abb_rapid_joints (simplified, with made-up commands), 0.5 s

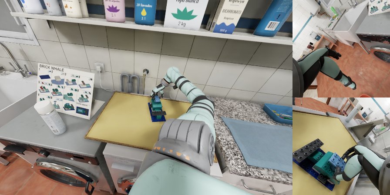R joints -25 68 43 69 134 -107 -39, 215 -677 955, -10 -1 -100, 85 53 -9, 16, tips 14 19 90, 14 59 91, 5 37 55. L joints 76 55 -53 106 90 -105 97, 541 148 1095, 0 0 -100, -100 0 0, 81, tips 13 10 103, 18 -89 104, 3 -90 105. Torso joints 289. Base. Head -66 36. Camera 69 -82 1431, 28 -74 -61, -91 -41 7
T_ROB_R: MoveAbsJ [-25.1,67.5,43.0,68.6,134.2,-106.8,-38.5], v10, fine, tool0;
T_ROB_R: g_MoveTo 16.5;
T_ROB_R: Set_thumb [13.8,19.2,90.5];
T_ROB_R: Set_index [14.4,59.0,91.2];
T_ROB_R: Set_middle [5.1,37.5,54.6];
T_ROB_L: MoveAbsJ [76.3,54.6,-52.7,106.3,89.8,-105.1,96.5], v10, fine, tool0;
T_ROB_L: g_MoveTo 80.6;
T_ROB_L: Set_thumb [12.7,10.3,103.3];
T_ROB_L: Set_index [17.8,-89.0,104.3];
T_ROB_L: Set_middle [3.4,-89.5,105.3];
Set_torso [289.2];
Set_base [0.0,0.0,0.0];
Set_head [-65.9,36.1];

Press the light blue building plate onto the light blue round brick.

T_ROB_R: MoveAbsJ [-23.9,68.1,41.1,67.9,133.3,-106.5,-38.1], v20, fine, tool0;
T_ROB_R: g_MoveTo 1.2;
T_ROB_R: Set_thumb [13.9,22.0,89.2];
T_ROB_R: Set_index [14.9,55.2,90.1];
T_ROB_R: Set_middle [5.1,37.6,54.6];
T_ROB_L: MoveAbsJ [76.3,54.5,-52.7,106.1,89.8,-105.1,96.4], v10, fine, tool0;
